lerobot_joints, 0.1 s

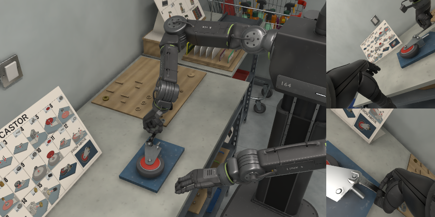R joints 27 87 -49 116 58 -79 120, 382 -444 56, 0 30 -95, 9 -95 -30, 0, tips 15 31 90, 16 48 93, 5 37 57, -8 34 51, -18 34 46. L joints 85 3 -106 64 102 -19 -11, 589 -168 117, 12 -27 -96, -41 87 -29, 81, tips 13 10 103, 18 -89 104, 3 -90 105, -11 -90 102, -24 -88 86. Torso joints 771. Base. Camera 1202 116 938, -67 -43 -61, -54 84 0
{"right_j1.pos": 27.0, "right_j2.pos": 86.8, "right_j3.pos": -49.4, "right_j4.pos": 115.9, "right_j5.pos": 58.0, "right_j6.pos": -78.9, "right_j7.pos": 120.2, "right_grip.pos": 0, "right_thumb_x.pos": 14.7, "right_thumb_y.pos": 31.2, "right_thumb_z.pos": 89.6, "right_index_x.pos": 15.7, "right_index_y.pos": 48.4, "right_index_z.pos": 92.7, "right_middle_x.pos": 5.5, "right_middle_y.pos": 37.0, "right_middle_z.pos": 57.5, "right_ring_x.pos": -8.2, "right_ring_y.pos": 34.1, "right_ring_z.pos": 51.0, "right_little_x.pos": -18.2, "right_little_y.pos": 34.0, "right_little_z.pos": 46.3, "left_j1.pos": 84.6, "left_j2.pos": 3.4, "left_j3.pos": -106.1, "left_j4.pos": 64.1, "left_j5.pos": 101.8, "left_j6.pos": -19.0, "left_j7.pos": -11.3, "left_grip.pos": 100, "left_thumb_x.pos": 12.6, "left_thumb_y.pos": 10.4, "left_thumb_z.pos": 103.3, "left_index_x.pos": 17.7, "left_index_y.pos": -89.1, "left_index_z.pos": 104.2, "left_middle_x.pos": 3.3, "left_middle_y.pos": -89.6, "left_middle_z.pos": 105.2, "left_ring_x.pos": -10.5, "left_ring_y.pos": -90.1, "left_ring_z.pos": 102.1, "left_little_x.pos": -23.7, "left_little_y.pos": -87.9, "left_little_z.pos": 85.7, "t1.pos": 770.6, "forward.pos": 0.0, "left.pos": 0.0, "turn_left.pos": 0.0}

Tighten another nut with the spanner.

{"right_j1.pos": 25.1, "right_j2.pos": 89.4, "right_j3.pos": -50.6, "right_j4.pos": 117.7, "right_j5.pos": 56.0, "right_j6.pos": -72.2, "right_j7.pos": 123.8, "right_grip.pos": 0, "right_thumb_x.pos": 14.8, "right_thumb_y.pos": 31.7, "right_thumb_z.pos": 89.6, "right_index_x.pos": 16.3, "right_index_y.pos": 44.3, "right_index_z.pos": 90.6, "right_middle_x.pos": 5.4, "right_middle_y.pos": 37.1, "right_middle_z.pos": 58.3, "right_ring_x.pos": -8.3, "right_ring_y.pos": 34.1, "right_ring_z.pos": 50.8, "right_little_x.pos": -17.7, "right_little_y.pos": 33.5, "right_little_z.pos": 46.8, "left_j1.pos": 84.6, "left_j2.pos": 3.4, "left_j3.pos": -106.1, "left_j4.pos": 64.2, "left_j5.pos": 101.8, "left_j6.pos": -19.0, "left_j7.pos": -11.2, "left_grip.pos": 100, "left_thumb_x.pos": 12.6, "left_thumb_y.pos": 10.4, "left_thumb_z.pos": 103.3, "left_index_x.pos": 17.7, "left_index_y.pos": -89.1, "left_index_z.pos": 104.2, "left_middle_x.pos": 3.3, "left_middle_y.pos": -89.6, "left_middle_z.pos": 105.2, "left_ring_x.pos": -10.5, "left_ring_y.pos": -90.1, "left_ring_z.pos": 102.1, "left_little_x.pos": -23.7, "left_little_y.pos": -87.9, "left_little_z.pos": 85.7, "t1.pos": 770.6, "forward.pos": 0.0, "left.pos": 0.0, "turn_left.pos": 0.0}
